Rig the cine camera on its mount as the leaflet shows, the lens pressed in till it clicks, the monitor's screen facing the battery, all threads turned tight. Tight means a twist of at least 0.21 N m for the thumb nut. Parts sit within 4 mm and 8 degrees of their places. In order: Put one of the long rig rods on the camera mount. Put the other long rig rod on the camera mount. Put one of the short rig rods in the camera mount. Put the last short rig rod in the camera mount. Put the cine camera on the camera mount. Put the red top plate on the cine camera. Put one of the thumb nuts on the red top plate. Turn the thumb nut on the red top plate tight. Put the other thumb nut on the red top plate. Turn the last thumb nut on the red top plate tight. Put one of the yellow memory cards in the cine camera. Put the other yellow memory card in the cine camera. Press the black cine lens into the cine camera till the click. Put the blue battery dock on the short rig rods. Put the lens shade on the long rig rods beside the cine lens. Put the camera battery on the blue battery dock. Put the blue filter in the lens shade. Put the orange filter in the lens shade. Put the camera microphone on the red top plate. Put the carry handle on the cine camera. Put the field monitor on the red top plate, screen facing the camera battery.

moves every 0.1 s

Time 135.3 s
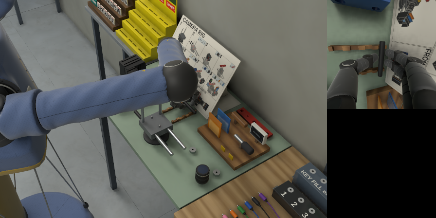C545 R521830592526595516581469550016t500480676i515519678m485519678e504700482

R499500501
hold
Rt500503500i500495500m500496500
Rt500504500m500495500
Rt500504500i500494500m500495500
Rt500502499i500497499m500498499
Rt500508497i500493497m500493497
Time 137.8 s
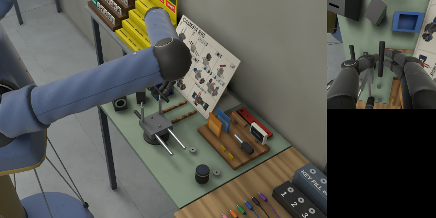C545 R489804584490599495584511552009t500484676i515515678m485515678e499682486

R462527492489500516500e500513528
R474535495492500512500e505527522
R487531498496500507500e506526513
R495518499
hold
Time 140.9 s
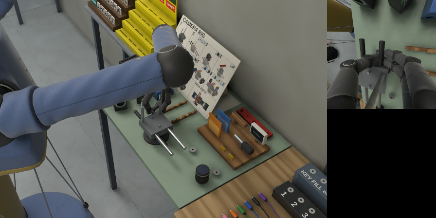C545 R484818570473595484581531550014t500480676i515517679m485517678e501689485

Rt500495500i500506500m500506500
Rt500496500i500505499m500506500
Rm500506500
Rm500505500
hold
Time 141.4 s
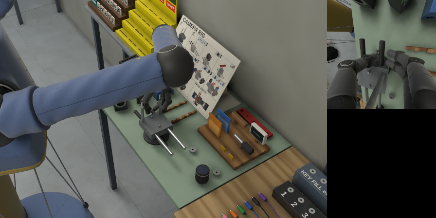C545 R484818570473595484581531550025t500476677i515523678m485524678e501689485

R499496502
R500490504
R502484505
R503481505m500498500
R502485504
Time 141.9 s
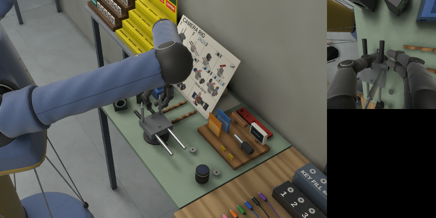C545 R485812572473595484581531550025t500476676i515523678m485525678e500686485

R500492503
Rm500498500
Rm500499500
hold
R498496501501495500500t500491500i500509500m500509500e498495502
R495490503504487501500t500483500i500517500m500517500e496488502
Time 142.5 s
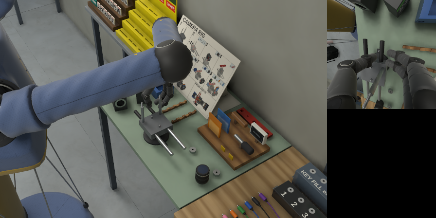C545 R485810572473595484580531552028t500474677i515525678m485524678e500684486

R491486505508476502500t500477500i500523500m500523500e494483501
R486486507511466502500e493481502
R482488510512459502500m500510500e492481505
R479489512512458502500e491481508
R476489515511457502500
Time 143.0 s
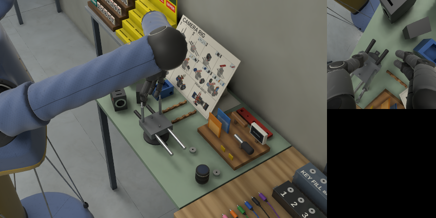C545 R479804577479597487534519592072t500452677i515547678m485547678e495674488

R473490515511457501500
R471491517510457501500e490483514
R470493517510457500500e488482517
R470493519509457500500e487482519
R469495518508456500500e487484519
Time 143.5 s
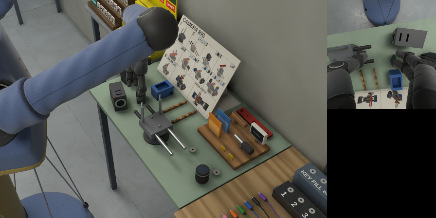C545 R465800585486599492458502591073t500452677i515547678m485547678e489663496

R470496518507457500500e487486521
R470498517507456499500e487486521
R473499517507457498500e486487521
R475502514506457498500e486488521
R478503513505456498500e486489520
